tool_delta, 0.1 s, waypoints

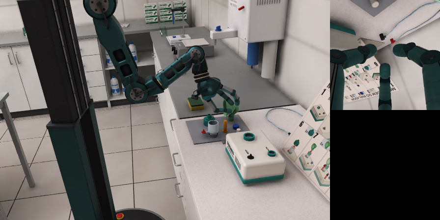R 223 537 1044, 74 67 -3, 59 -63 51, 30, tips 0 -24 152, 20 11 153, -20 11 153. Base. Camera 682, -3 46 89, 100 7 0

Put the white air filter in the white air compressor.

R498506512502503468501t500500501i500500500m500500500 B501500500
